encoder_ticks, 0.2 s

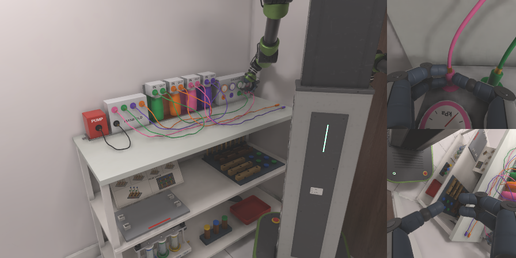R joints -19 -43 140 0 -99 -80, 169 -97 150, -13 63 -77, -11 76 64, 22, tips 0 -20 129, 12 19 131, -12 19 130. L joints 9 33 48 -36 -94 -48, 636 390 53, 20 12 -97, -70 71 -6, 5, tips 0 9 126, 12 -14 131, -12 -13 132. Torso joints 758. Base. Camera -1202 175 591, 87 29 -40, 30 -95 -4
1828,1559,3645,2048,921,1133,22,0,-20,129,12,19,131,-12,19,130,2155,2422,2595,1635,975,1497,5,0,9,126,12,-14,131,-12,-13,132,758,0,0,2048

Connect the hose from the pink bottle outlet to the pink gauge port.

1831,1556,3646,2048,923,1129,22,0,-20,129,12,19,131,-12,19,131,2151,2410,2619,1637,962,1493,0,0,-4,118,12,1,124,-12,1,123,758,0,0,2048
